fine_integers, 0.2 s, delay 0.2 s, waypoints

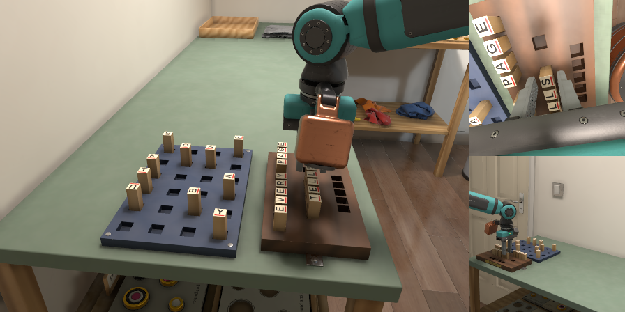R 681 233 48, 0 0 -100, -65 -76 0, 30. Camera 299 655 371, 72 -49 -49, -56 -83 1
68082,23291,4816,-29455,10918,5,2981

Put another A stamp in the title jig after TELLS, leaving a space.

69029,25800,7700,-29476,10929,23,2981
